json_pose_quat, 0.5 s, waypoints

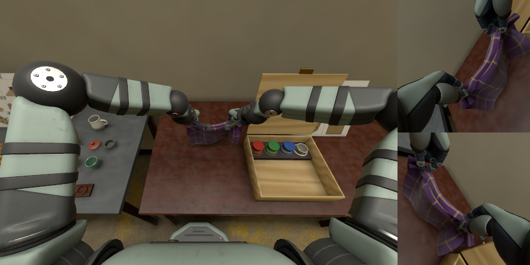R 541 -143 994, 1 1 -100, 98 19 1, 0, tips 13 45 103, 13 59 105, 5 38 54, -8 36 47. L 540 16 992, 0 -1 -100, -98 21 0, 0, tips 14 -46 102, 13 -58 104, 5 -38 53, -8 -36 47. Base. Head 0 53. Camera 130 0 1492, 60 0 -80, 0 -100 0
{"right": {"position": [0.541, -0.143, 0.994], "rotation": [0.000, 0.635, 0.772, 0.006], "gripper": 0.000, "thumb": [0.013, 0.045, 0.103], "index": [0.013, 0.059, 0.105], "middle": [0.005, 0.038, 0.054], "ring": [-0.008, 0.036, 0.047]}, "left": {"position": [0.540, 0.016, 0.992], "rotation": [0.004, 0.630, -0.777, 0.001], "gripper": 0.000, "thumb": [0.014, -0.046, 0.102], "index": [0.013, -0.058, 0.104], "middle": [0.005, -0.038, 0.053], "ring": [-0.008, -0.036, 0.047]}, "base": [0.000, 0.000, 0.000], "head": [-0.001, 0.921]}

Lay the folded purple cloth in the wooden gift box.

{"right": {"position": [0.522, -0.220, 1.052], "rotation": [0.001, 0.635, 0.773, 0.003], "thumb": [0.015, 0.058, 0.097], "index": [0.014, 0.045, 0.102], "middle": [0.005, 0.038, 0.053], "ring": [-0.008, 0.035, 0.047]}, "left": {"position": [0.520, -0.060, 1.049], "thumb": [0.014, -0.055, 0.097], "index": [0.014, -0.046, 0.102], "ring": [-0.008, -0.035, 0.048]}, "head": [0.002, 0.920]}
